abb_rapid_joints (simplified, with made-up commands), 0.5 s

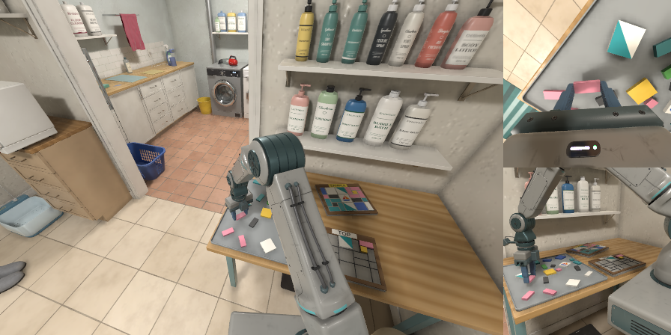R joints -24 44 2 97 -2 38 -8, 547 234 45, 0 0 -100, 58 -81 0, 49. Torso joints 485. Base. Camera 10 155 748, 78 4 -62, 5 -100 0
MoveAbsJ [-24.1,44.4,2.1,97.4,-2.2,38.0,-8.5], v10, fine, tool0;
g_MoveTo 49.2;
Set_torso [484.8];
Set_base [0.0,0.0,0.0];

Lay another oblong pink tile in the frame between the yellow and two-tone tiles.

MoveAbsJ [-18.4,36.3,-5.1,111.4,5.7,32.2,5.1], v300, fine, tool0;
g_MoveTo 46.3;
Set_base [-0.1,0.0,0.0];
